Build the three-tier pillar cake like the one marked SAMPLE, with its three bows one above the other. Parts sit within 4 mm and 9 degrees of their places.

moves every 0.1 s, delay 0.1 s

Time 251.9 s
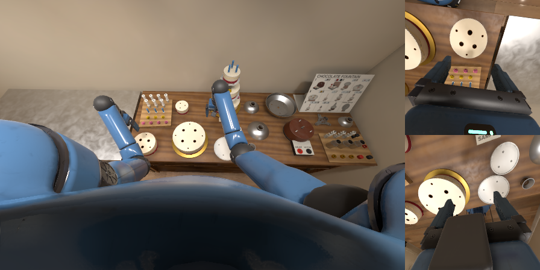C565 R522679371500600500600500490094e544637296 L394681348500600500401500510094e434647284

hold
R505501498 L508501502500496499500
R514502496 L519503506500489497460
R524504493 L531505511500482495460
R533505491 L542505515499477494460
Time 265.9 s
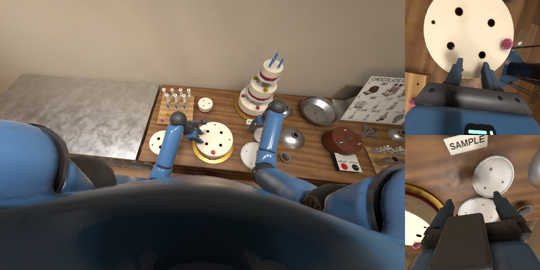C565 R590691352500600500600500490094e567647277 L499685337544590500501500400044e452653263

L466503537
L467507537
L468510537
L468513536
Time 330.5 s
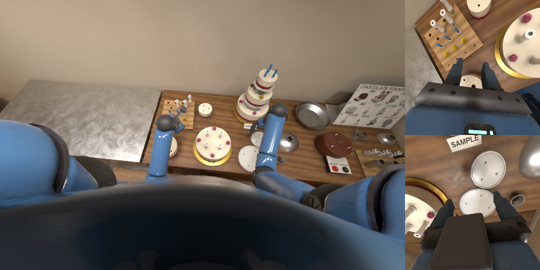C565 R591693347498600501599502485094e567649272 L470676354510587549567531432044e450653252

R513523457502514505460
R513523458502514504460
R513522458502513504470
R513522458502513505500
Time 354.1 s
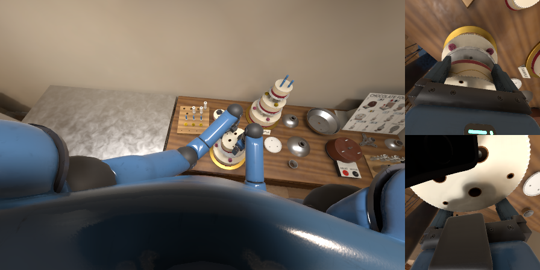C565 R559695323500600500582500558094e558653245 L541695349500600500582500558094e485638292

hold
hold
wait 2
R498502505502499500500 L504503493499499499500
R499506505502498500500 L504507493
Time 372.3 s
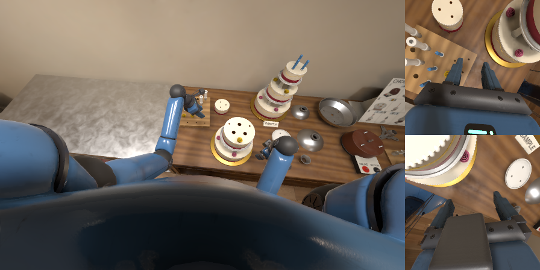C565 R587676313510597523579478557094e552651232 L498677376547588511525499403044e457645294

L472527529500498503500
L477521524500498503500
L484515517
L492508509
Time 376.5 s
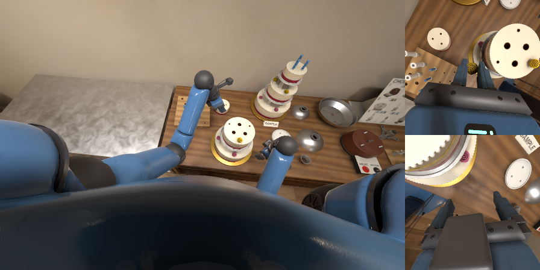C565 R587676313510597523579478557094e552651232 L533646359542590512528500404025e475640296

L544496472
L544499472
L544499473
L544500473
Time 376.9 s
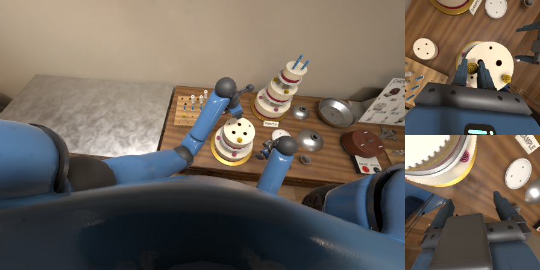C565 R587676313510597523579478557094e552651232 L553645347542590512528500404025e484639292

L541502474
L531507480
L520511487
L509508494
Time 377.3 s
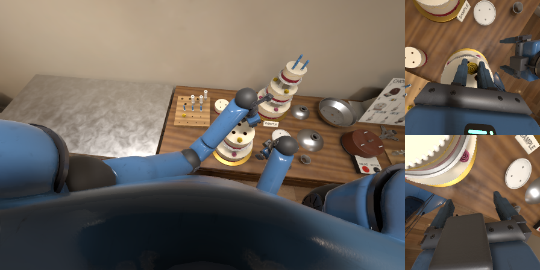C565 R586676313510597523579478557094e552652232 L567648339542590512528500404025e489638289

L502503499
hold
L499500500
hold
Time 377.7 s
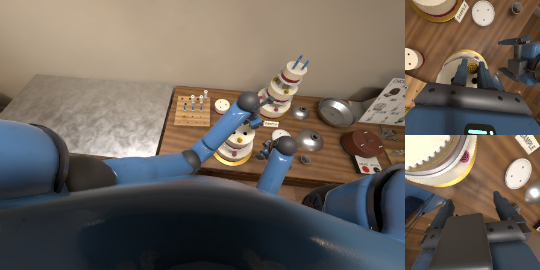C565 R587676313510597523579478557094e552651232 L567649338542590512528500404025e489638288

hold
hold
L499500505
L498501510
L498503510
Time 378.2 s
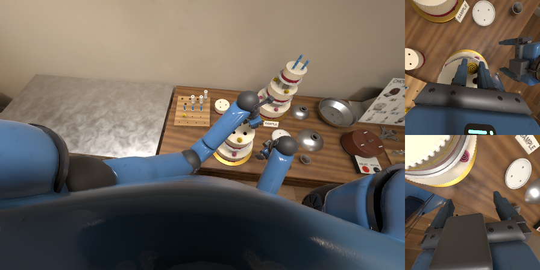C565 R587676313510597523579478557094e552652232 L567649340542590512528500404025e489638289

L499503508
L500503505
L500503501
L500505499
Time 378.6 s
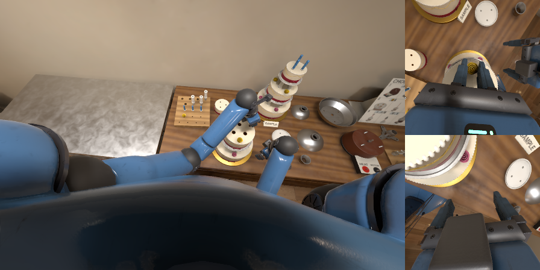C565 R587676313510597523579478557094e552651232 L567651343542590512528500404025e489637290

L500506500
L499505500
hold
L500500500
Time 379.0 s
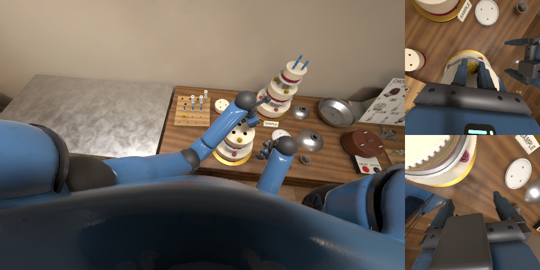C565 R587676313510597523579478557094e552651232 L567653343542590512528500404025e488638289

hold
L500501500
L500506500
L499511500500500500519
L499509500
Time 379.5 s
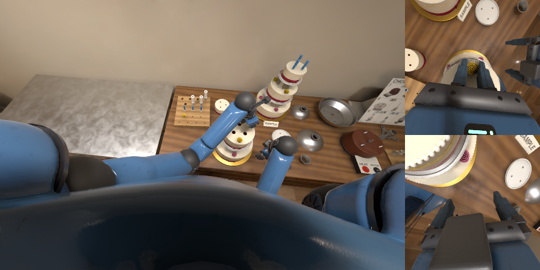C565 R587676313510597523579478557094e552651232 L567656343542590512528500404025e488639289

hold
hold
hold
hold
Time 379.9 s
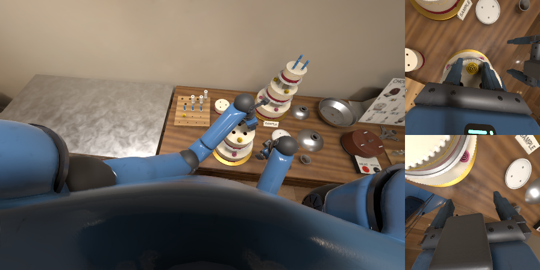C565 R587676313510597523579478557094e552651232 L566657343542590512528500404044e487639289

L499498500
L493491503
L485484507500500499500
L472486514500500498500
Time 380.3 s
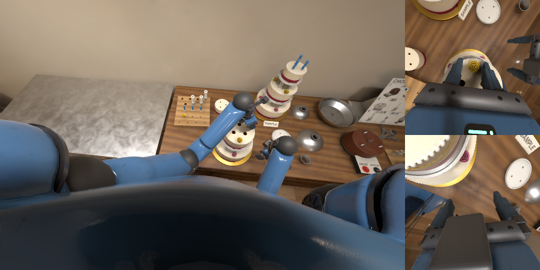C565 R587676313510597523579478557094e552652232 L563653344543590512528500404044e486639290

L461494520501500498500
L455499522501500497500
L454500522501500497500
L455499522501500497500
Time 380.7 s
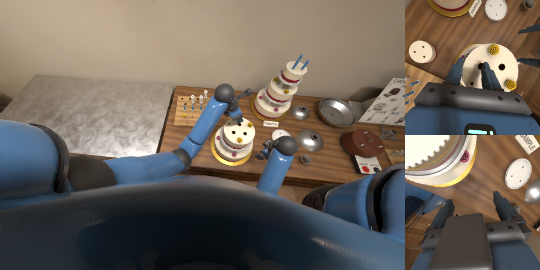C565 R587676313510597523579478557094e552651232 L547651352546588513528500404044e479641291

L456499522501500498500
L456500522501500498500
L456500523501500497500
L455502522500500497500
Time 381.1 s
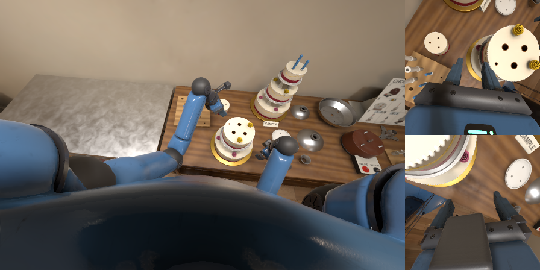C565 R587676313510597523579478557094e552651232 L527651362550585515527500404044e469644292

L455505522500499498500
L457510521501499498500
L459516520501500497500
L461522519501500497500
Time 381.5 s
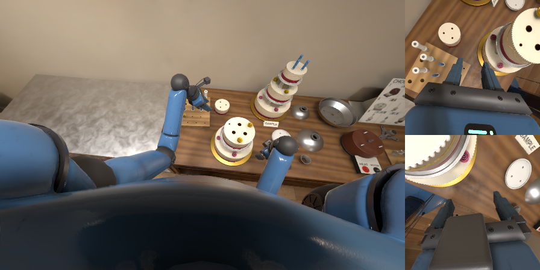C565 R587676313510597523579478557094e552651232 L508654371554583515528500404044e461644294

L462526519501500498500
L464530518501500498500
L465531518501500498500
L465531517501500498500
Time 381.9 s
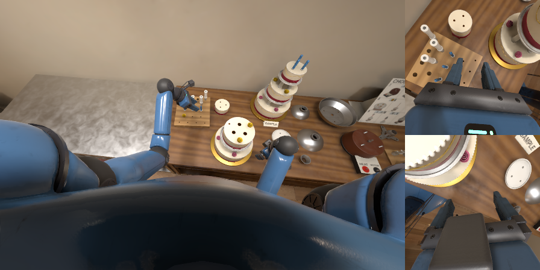C565 R587676313510597523579478557094e552651232 L492667379557580516528500404044e454645294

L465530517501499498500
L466530517501499498500
L468530516
L476528511501500499500
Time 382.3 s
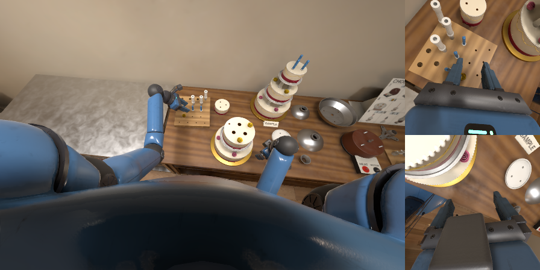C565 R587676313510597523579478557094e552651232 L475682387560578517528500404044e447643298

L486522507
L494512502
L499503500
hold
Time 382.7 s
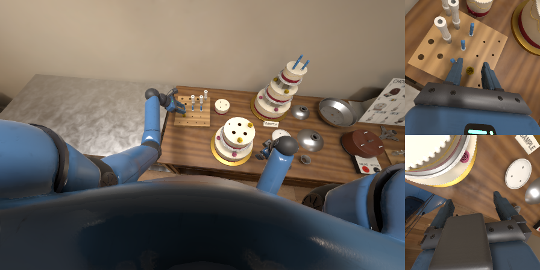C565 R587676313510597523579478557094e552651232 L471688389561578518528500404044e445642299

hold
L500500500
hold
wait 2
L500510500
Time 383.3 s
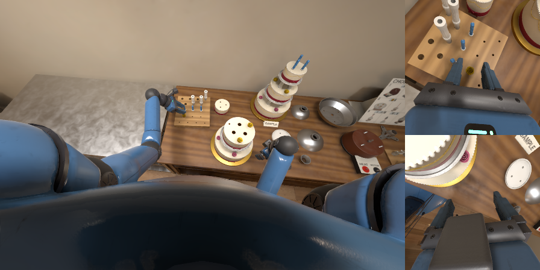C565 R587676313510597523579478557094e552651232 L471688389560578518528500404044e445642299

L500521500499500500500
L500529500
L499531500
L499526499
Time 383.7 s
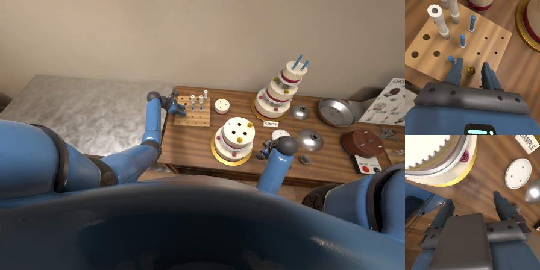C565 R587676313510597523579478557094e552651232 L471698389561578517528499404044e445641301

L500518499501500500477
L500509500
L500503500
hold
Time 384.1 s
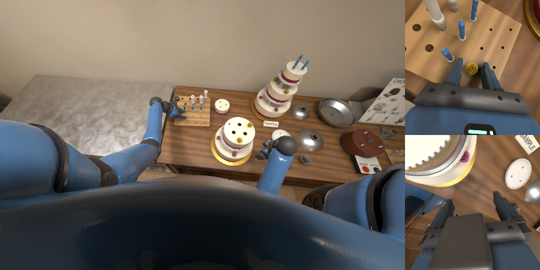C565 R587676313510597523579478557094e552651232 L471705389561578517528500404043e445641302

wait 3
L500500500500500500495
hold
hold
L500489499
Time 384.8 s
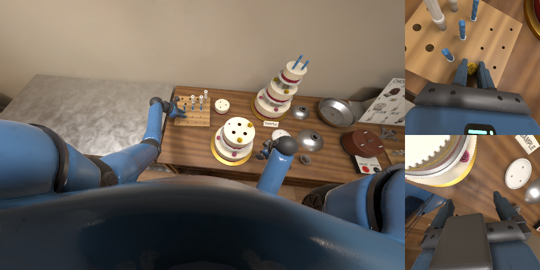C565 R587676313510597523579478557094e552652232 L471705389561578517528500404025e445641302

L502476498
L511468493
L521465487499500500500
L527464482
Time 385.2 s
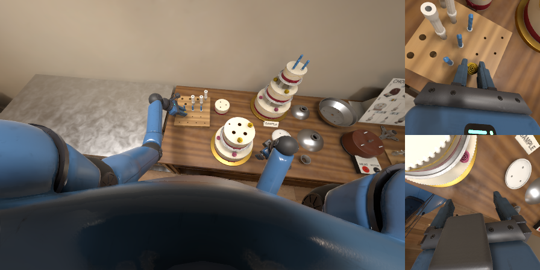C565 R587676313510597523579478557094e552651232 L474694387560578518528500404025e446643298

L531465481
L532466480
L531466480
L531467480
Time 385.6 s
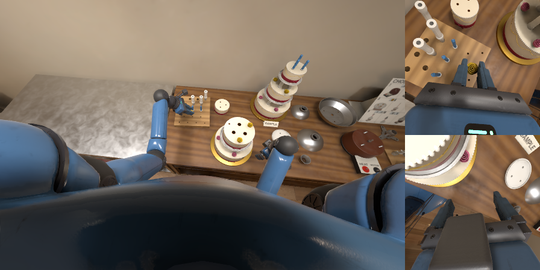C565 R587676313510597523579478557094e552651232 L489677378560578517528500404025e452647289

L532466480
L532466480
L531466481
L531467481
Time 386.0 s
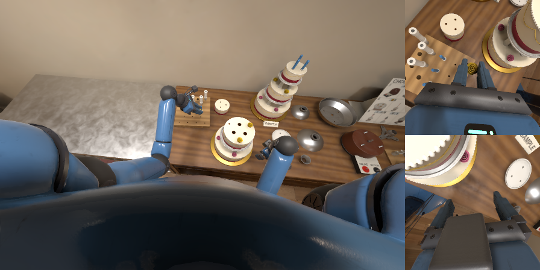C565 R587676313510597523579478557094e552651232 L501664370560578517528500404025e455648287

L532467480
L533468479
L535471478
L537478476
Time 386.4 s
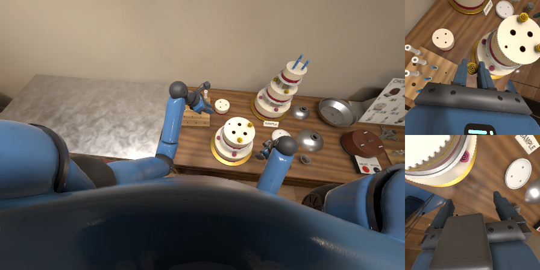C565 R587676313510597523579478557094e552651232 L518648360560578517528500404025e461647287

L539486474
L541493474
L539499475
L530507481
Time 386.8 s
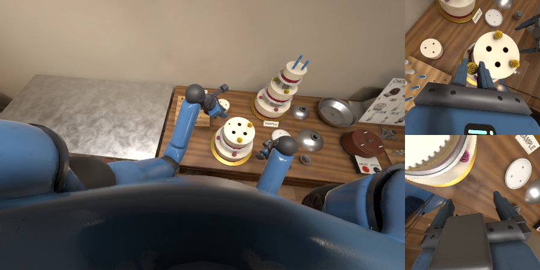C565 R587676313510597523579478557094e552651232 L535645349560578517528499404025e467647284

L518512488
L508508494
hold
L500500500
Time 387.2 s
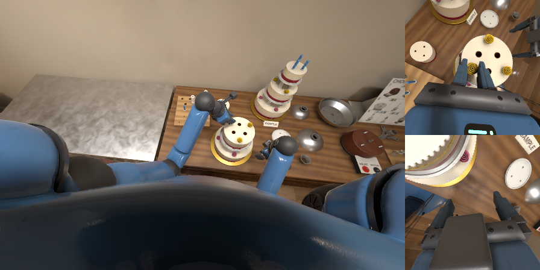C565 R587676313510597523579478557094e552652232 L540648346560578517528499404025e467648281

hold
hold
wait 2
L499503500
L499507500501500500500
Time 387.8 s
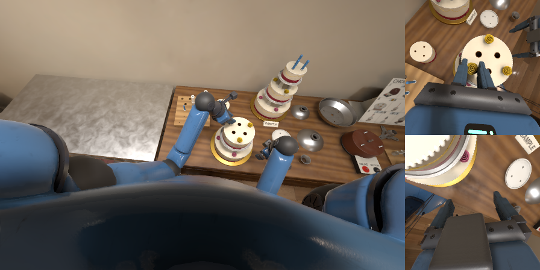C565 R587676313510597523579478557094e552651232 L540648346560578517528499404025e467648281

L500510500
L500510500
L500506500
hold
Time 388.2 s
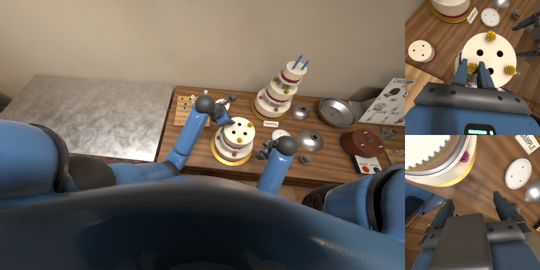C565 R587676313510597523579478557094e552651232 L540652346560578518528500404025e466649279

hold
hold
L500506499
L499512499500500500519
L499509500
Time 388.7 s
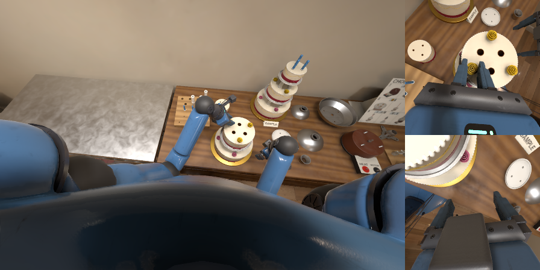C565 R587676313510597523579478557094e552652232 L540654346560578518528500404025e466649279

hold
hold
hold
hold
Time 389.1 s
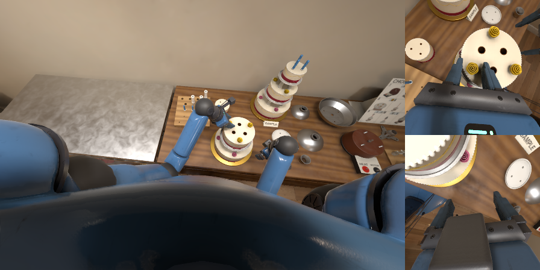C565 R587676313510597523579478557094e552651232 L540656346560578518528500404044e465649278

L500498500
L500486500
L498476503
L490483519500498500500
L481496536501496499500
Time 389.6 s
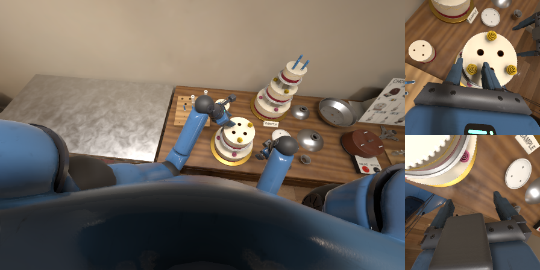C565 R587676313510597523579478557094e552652232 L539649347560578518528500404044e467648282

L476509544501495498500
L476516545501495498500
L476519545501494499500
L477519544501494499500
